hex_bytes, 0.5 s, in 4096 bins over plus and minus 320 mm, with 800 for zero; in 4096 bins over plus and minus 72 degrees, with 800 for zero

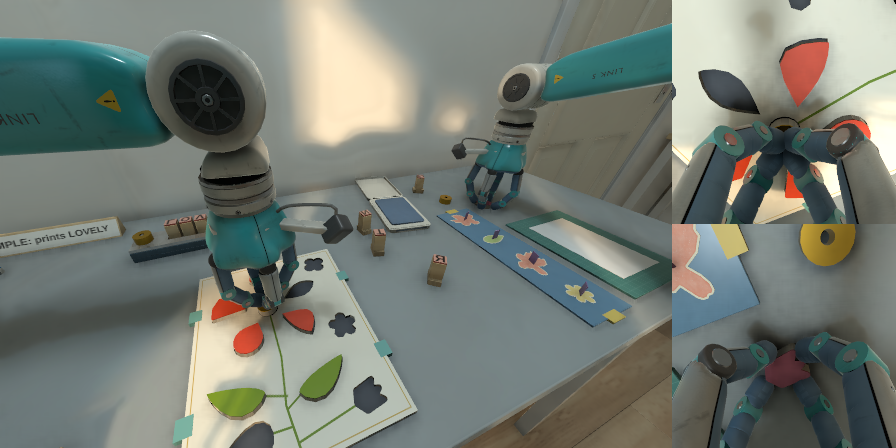R 321 246 468, -1 100 1, 70 0 71, 21, tips 0 -16 125, 19 0 124, 0 18 124, -19 0 124. L -84 231 197, 0 100 0, 58 0 -82, 2, tips 0 8 121, 7 0 120, 0 -7 120, -6 0 120. Base. Head -10 33. Camera 260, 0 55 84, 100 0 0

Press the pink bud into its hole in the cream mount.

800800800800800800F8B80083D7DD7AA8007CF8007BB7D68588007CF801802851801803803FFF8007E47F67D78007ED80082A7EC8268007F0800800800800800
